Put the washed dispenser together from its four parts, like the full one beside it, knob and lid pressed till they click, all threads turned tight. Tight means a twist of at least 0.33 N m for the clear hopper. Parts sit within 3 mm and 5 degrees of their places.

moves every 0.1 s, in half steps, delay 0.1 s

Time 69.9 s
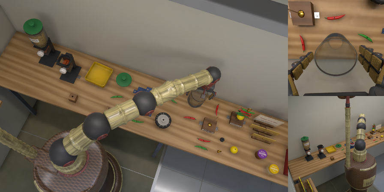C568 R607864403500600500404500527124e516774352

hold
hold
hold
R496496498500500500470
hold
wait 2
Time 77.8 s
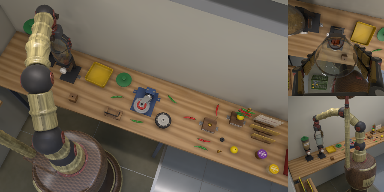C568 R404818450500600501600500490098e420718351

R502498499502522499500
R502498499502548499500
R502498499500576500500
R502498499500598500500
R502500499500608500500
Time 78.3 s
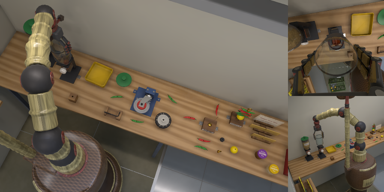C568 R404819450500600500581500441098e420718351

R500498500502610499500
R500498500502610499500
R500498500500608500500
R498498501500608500500
R498498501501610502500
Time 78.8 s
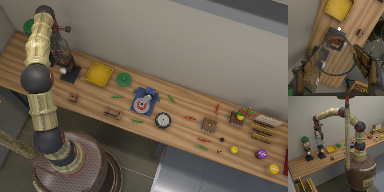C568 R404819450501600500491500400098e420717351

R500498503501610502500
R500498503501608502500
R500498503503608500500
R500498503503610500500
R501498504503610500500
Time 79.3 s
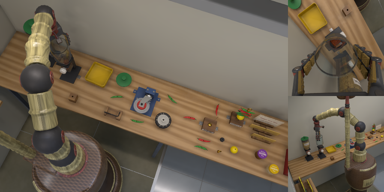C568 R404819449500600500410500457098e420717352

R501498504503610500500
R501498504504610499500
R502498506504610499500
R504498505504608499500
R503498503503608497500
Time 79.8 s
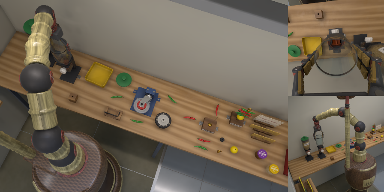C568 R403819450500600500417500555098e420717352

R503498503503610497500
R504498502502610499500
R504498502502610499500
R504498502502610499500
R504498502502608499500
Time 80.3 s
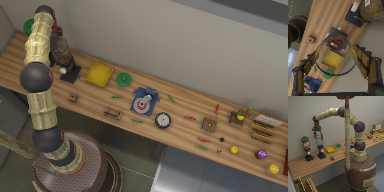C568 R403819450499600500505500600098e420717352

R504498502502608499500
R504498502502610499500
R503498500502606499500
R503498500502586499500
R503498500502560499500
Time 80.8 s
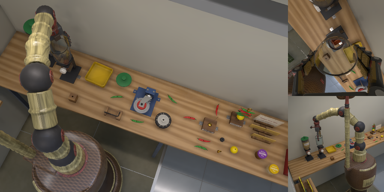C568 R404820450499600500584501554098e420716352

R503498500500532497500
R503498500500512497500
Re499518498
hold
Re497512500
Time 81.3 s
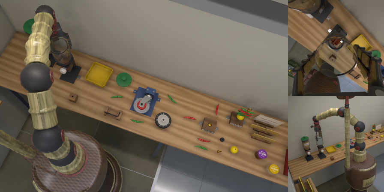C568 R404820450500600500591500541098e420717352

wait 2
R503498500502500499514
hold
R503498500502496499500
R503498500502490499500
R503498500502474499500
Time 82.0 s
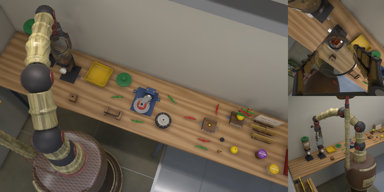C568 R404820450500600500590500544100e420718352

R503496497502454499500
R501496494503428500500
R499496493501410502500
R501496494500402500500
R500496497499400498500
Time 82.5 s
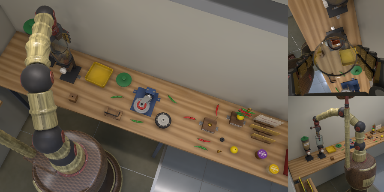C568 R404820450500600501540499592112e420717351

R502498499499400498500
R503496497500400500500
R502496496500402500500
R502496496500402500500
R502496496500400500500
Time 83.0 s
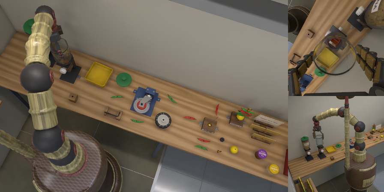C568 R404820450500600501449500586112e420717351

R502496496500400500500
R500496497500402500500
R500496497500402500500
R500496497499400498500
R502496496499400498500
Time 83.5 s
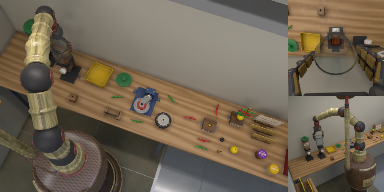C568 R404820450500600501400500508112e420717351

R502498496500402500500
R503498497500402500500
R502496499500400500500
R500496497500400500500
R502496496500402500500
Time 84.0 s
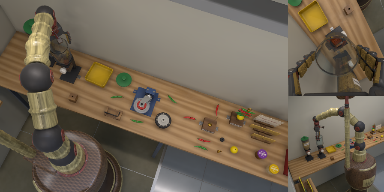C568 R404820450500600501436501423112e420716352

R502496496500402500500
R500496497499400498500
R500496497499404498500
R500496497500422500500
R502496496500442500500
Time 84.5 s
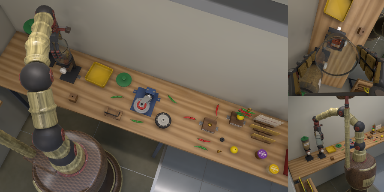C568 R404820451500600500519500402112e420716352

R502496496500468500500
hold
hold
R500496497501502502482
hold
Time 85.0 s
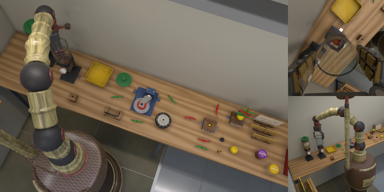C568 R404820451500600501533500405112e420716352

R502496496500502500500
hold
R500496497500504500500
R500498500502510499500
R500500500503528500500
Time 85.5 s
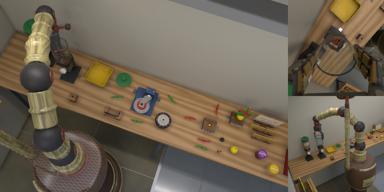C568 R404820450501600500529500404099e420716352

R500500500501548502500
R500500500503574500492
R498500501503594500500
R500500503503602500500
R500500503503604500500
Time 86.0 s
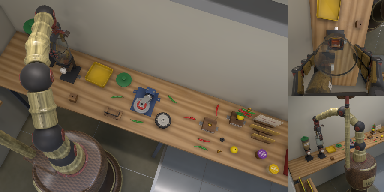C568 R404820450500600499459500409099e420716353

R500500503503604500500
R500500503504604499500
R500500503504604499500
R501500504504604499500
R501500504503604497500
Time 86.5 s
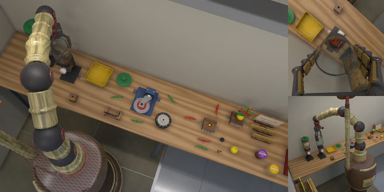C568 R404820449499600499401499484099e420716353

R501500504503606497500
R501500504503606497500
R503500503502604496500
R504500505502604496500
R504500505502604496500
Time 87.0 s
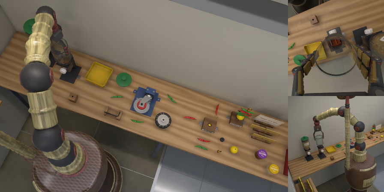C568 R403820450499600500432499574099e420716352

R504500505500604497500
R504500502500602497500
R504500502500594497500
R504500502499582498500
R504500502499570498500
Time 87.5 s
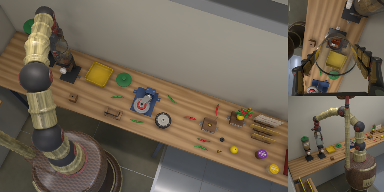C568 R403820450500600501514499599099e420715352

R504500502500560500500
R504500502500552500500
R503498503503546500500
R504498502502532499500
R506498501502520499500
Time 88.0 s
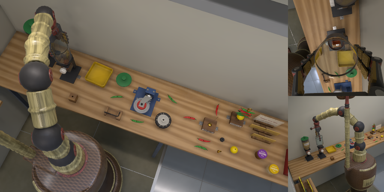C568 R403821450500600500547500588098e420716353

R509498498502512499504
R509498498
hold
hold
hold
hold
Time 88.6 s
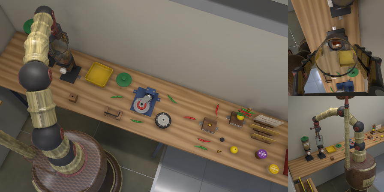C568 R403821450500600500548500588098e420715353

hold
R509498498502510499516
hold
hold
hold
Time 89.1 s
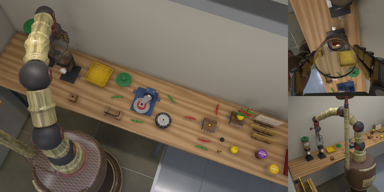C568 R404821451500600500550500587114e420715352

hold
hold
hold
R500496497
hold
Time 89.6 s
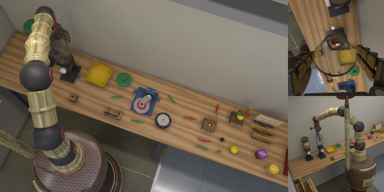C568 R404821450501600501551499586114e420715352

R502492496
R502476496
R502450499
R502434499
R500432497
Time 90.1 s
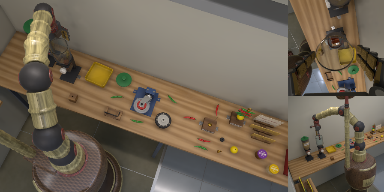C568 R404812450500600501552499586114e420713350

R502450496
R500474497
hold
hold
R502498496
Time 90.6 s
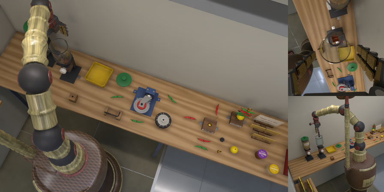C568 R404806451501600501552499586114e420712349

hold
hold
R503496495
hold
R502496496
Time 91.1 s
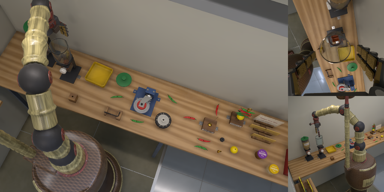C568 R404806450501600501552499586114e420712348

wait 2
R509468495507498499460
R519440495516494497460
R541430490531488493460
R564446487540482489500
R586474482535476480500
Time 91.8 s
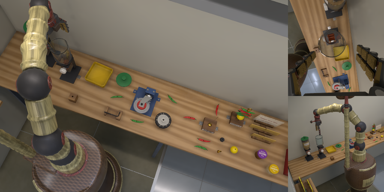C568 R410795449503598517545483588113e424706332

R601502483522474470460
R604530486505476465460
R597546486494476467460
R591558486488478469468
R589564480485478471500
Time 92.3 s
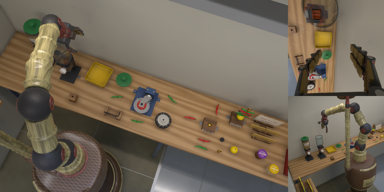C568 R436800446522593530516466593074e427706325

R583570479482480474500
R578574479483480475500
R573582482484480480500
R570584485485482481500
R564588484485482484500
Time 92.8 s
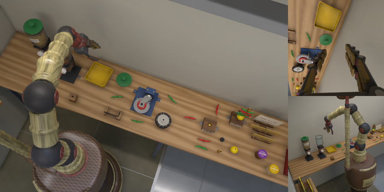C568 R458821441537590522492479598056e429711335

R560592485486482486500
R557594485488482489500
R553596486488484492500
R548598487488486492500
R544600491491486492500
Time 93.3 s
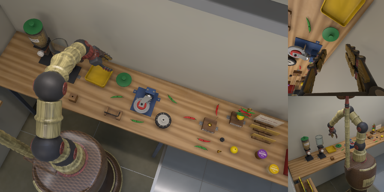C568 R473847439543589517475494597056e434720348

R539602491495488494500
R536598494496492495500
R532586498497494497500
R525568503
R516538500
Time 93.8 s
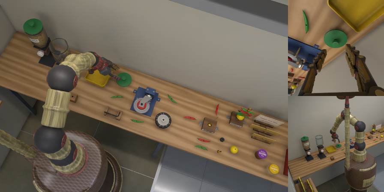C568 R483873438546587516466500594056e439734361

hold
hold
hold
R500500497
hold
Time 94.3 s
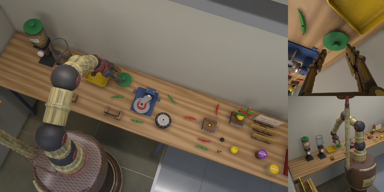C568 R484876438546587517466500594056e440735361

R506506501
R512520503
R518532503
R522536505
R522536505
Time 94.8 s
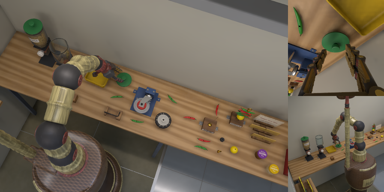C568 R487882440546587516466500594056e442740365

R521532504
R514522502
R506508498
R500498497
R500496497
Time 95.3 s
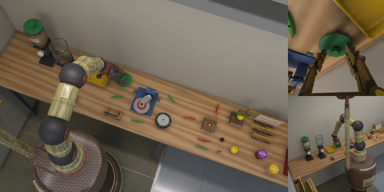C568 R491888441546587517466500594056e444744367

hold
hold
hold
R500496500
hold
hold
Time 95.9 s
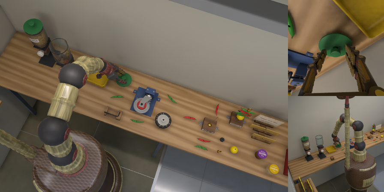C568 R491888441546587517466500594056e444745368

hold
R500498497500500500462
hold
hold
hold
hold
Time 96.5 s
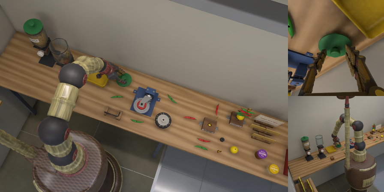C568 R491888441546587517466500594053e444745368

hold
hold
hold
hold
hold
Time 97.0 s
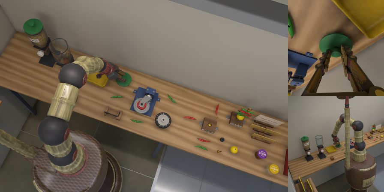C568 R491888441546587517466500594028e444745368

hold
hold
hold
hold
R500462497
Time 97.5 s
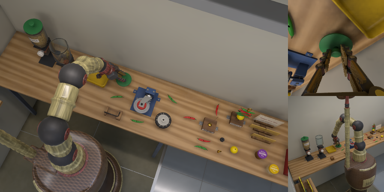C568 R491888441546587516466500594028e444745368

R499424498500498500500
R490398500501496502500
R480394498500494500500
R472390500500490500500
R464392500500486500500
